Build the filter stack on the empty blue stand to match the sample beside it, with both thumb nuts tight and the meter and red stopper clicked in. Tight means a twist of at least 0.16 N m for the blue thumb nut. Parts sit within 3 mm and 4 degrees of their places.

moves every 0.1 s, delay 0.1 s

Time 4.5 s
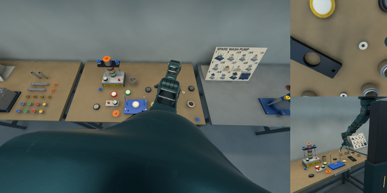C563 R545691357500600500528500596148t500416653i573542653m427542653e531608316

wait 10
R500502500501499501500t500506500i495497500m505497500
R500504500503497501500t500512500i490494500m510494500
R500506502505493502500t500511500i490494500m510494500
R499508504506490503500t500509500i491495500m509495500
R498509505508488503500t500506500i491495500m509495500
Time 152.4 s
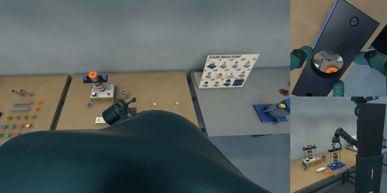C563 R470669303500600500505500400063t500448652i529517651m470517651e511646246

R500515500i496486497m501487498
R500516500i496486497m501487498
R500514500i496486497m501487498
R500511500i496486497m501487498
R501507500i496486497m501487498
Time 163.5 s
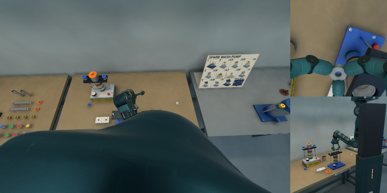C563 R477676323501600501484501401019t500481636i515509636m485509636e505646253

R457479474499492501500
R460486476499492500500
R465493478499493500500
R473503483499494501500
R481509489500495501500
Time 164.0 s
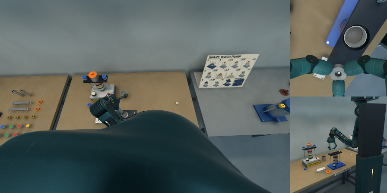C563 R456667309501600501500501400019t500481636i515509636m485509636e499645256

R491507495
hold
R500501500
hold
hold
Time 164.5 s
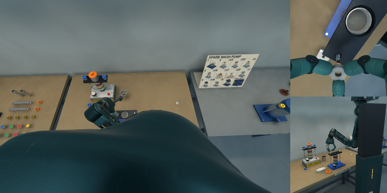C563 R451669306500600501504501400019t500481636i515509636m485509636e498645255

R500503501
R501507501
R502510501
R502512500500499500500
R501511500
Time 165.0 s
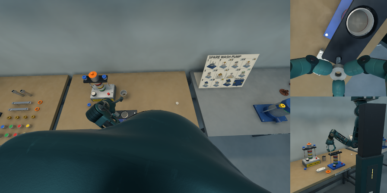C563 R451672306500600501504501400019t500481636i515509636m485509636e499645255

R500510500
R500510500
R500511500
R500510500
R500508500
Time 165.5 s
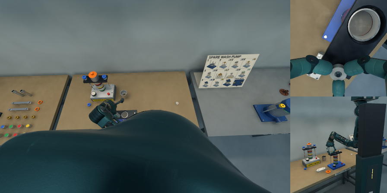C563 R451678306500600500505500400019t500481636i515509636m485509636e502646253

R500504500
hold
hold
Rt500501499i499499499m502499499
Rt500500501i499500500m501500500
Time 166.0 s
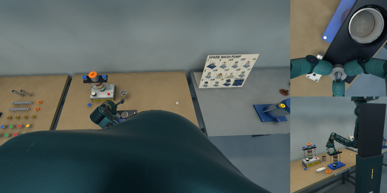C563 R451680307500600501505501400019t500481636i515509636m485509636e502646253

R500500500t500499500i501500500m499500500
Rt500498500i501501500m498501500
Rt500497500i502501500m498501500
Rt500496500i503502500m497502500
Rt500492501i508505500m493504500
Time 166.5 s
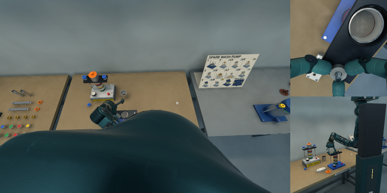C563 R451680306500600501505501400023t500479636i516509636m483510636e502646253

Rt500491501i509505500m492505500
Rt500492501i506504501
Ri502501501m498501501
Rt500495501
R500500500t500501501
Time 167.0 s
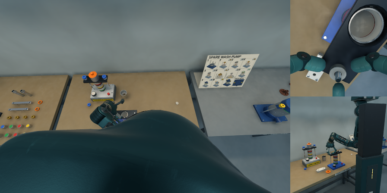C563 R451680306500600501505501400041t500470636i524514636m475514636e502646253

R501493501500501500500t500503500
R503480502500503500500
R512474505499505500500t500503499i498499499m503498499
R524476509499507500500t500501500i499500500m500500499
R535485514500508500500t500501500
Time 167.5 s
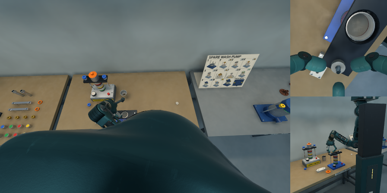C563 R454673307500600500501500400039t500472636i524514636m476514637e501645254

R545496519500508500500m499501500
R549506521500509499500
R550513520500510499500
R549516519500510499500
R549518519501511499500
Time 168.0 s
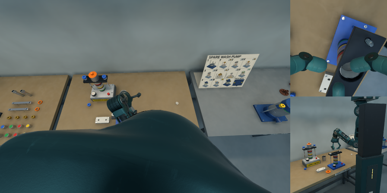C563 R477672317499600500484499401038t500473636i523514636m476514636e506646252

R549520518501512499500
R549521517501512499500
R548521517501512500500
R549521516501512499500
R549521515500512499500
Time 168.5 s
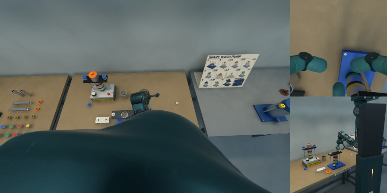C563 R504683327499600500463499407038t500473636i523514636m476514636e508646249

R549521515500512499500
R549521515501511499500
R550521515501510499500
R550521514501510499500
R549520514501509499500
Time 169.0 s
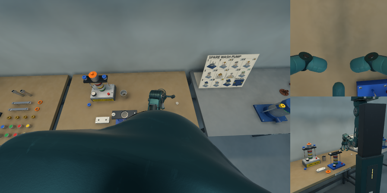C563 R531694335499600499444499417038t500473636i523514636m476514636e510646257

R549521514500508499500
R549522514500508499500
R549522513501507499500
R549523512501506499500
R544521511500505499500
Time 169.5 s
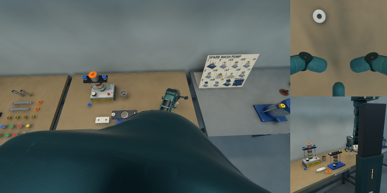C563 R558706342499600500431499427038t500473636i523514636m476514636e519642270

R536517510500504499500
R524511508501503498500
R510504504
hold
R499499500500500500500
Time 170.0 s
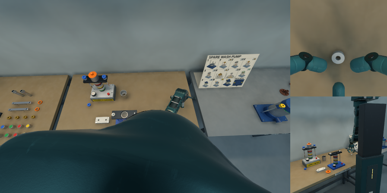C563 R575713346500600500427500432038t500473636i523514636m476514636e528637280

hold
hold
R501508500
R501515499
R501521499
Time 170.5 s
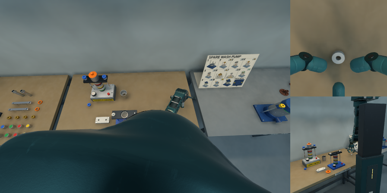C563 R575715346500600500427500432038t500473636i523514636m476514636e529637281

R501524500
R500518500
R500510500
hold
hold
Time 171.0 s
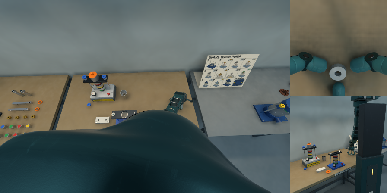C563 R575724346500600500427500432037t500473636i523513636m476514636e532633286

Rm500500501
R499502499500500500500t500499501
Rt500502501i498499501m502499501
Rt500505501i496498501m504498501
hold
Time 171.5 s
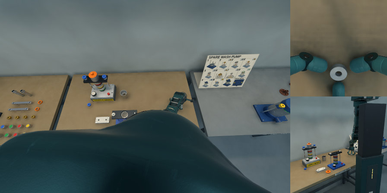C563 R575724347500600500427500432036t500474636i523513636m477513636e532634286

Rt500504500i496498500m504498500
Rt500503500i496498500m504497500
Rt500503500i496498500m504498500
Rt500503500i496498500m504498500
Rt500503500i496498500m504498500
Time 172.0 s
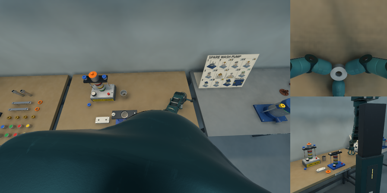C563 R575724347500600500427500432022t500480636i517510636m483510636e532634286

Rt500499500i500500501m500500501
Rt500500499i498499499m502499499
R500502499t500502498i496498497m504498497
R500500499
R500497499t500503499
R500494500
R499490500
R497485499
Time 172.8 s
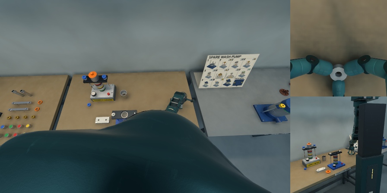C563 R575723346500600500427500432019t500481636i515509635m485509636e531634284

R493479497500499500500
R483474495500498500500
R473470492500498500500
R464468489500498500500
R459468487499498500500
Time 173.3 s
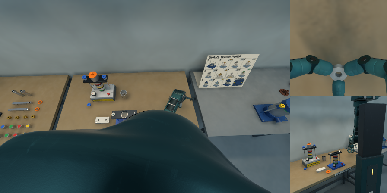C563 R568710344500600501428501431019t500482636i515509635m485509636e523640275

R457468486499497501500
R458469485499496501500
R457470484499496501500
R457470483499496501500
R456471482500495501500
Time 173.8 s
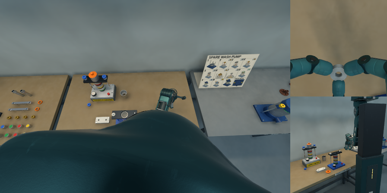C563 R545693336501600500432501426019t500482636i515509635m485509636e513645261

R456472482500495500500
R456474481499495500500
R456474480499494501500
R455475480499494501500
R455477479499494501500
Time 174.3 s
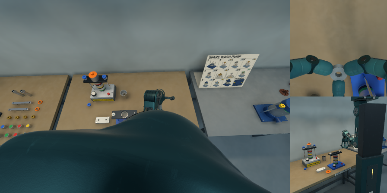C563 R522677325501600501440501420019t500482636i515509635m485509636e509646250

R454479478499494501500
R453482478499494501500
R455488479499494501500
R460495481499494501500
R469504485499495501500
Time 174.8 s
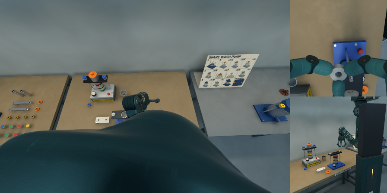C563 R497667313501600501450501414019t500482636i515509635m485509636e509646247

R479511490499497501500
R489509495
R496503499500499500500
hold
hold
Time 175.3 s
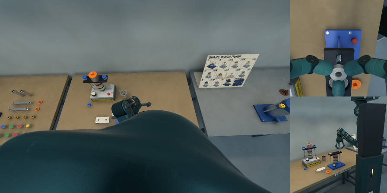C563 R487670308501600500454501411019t500482636i515509635m485509636e510646245

R500503500
R500507499
R501510499
R501512499
R501511500
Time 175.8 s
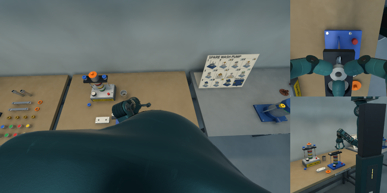C563 R487672308501600500455500411019t500482636i515509635m485509636e511646244

R500510500
R500510500
R500511500
R500510500
R500507500
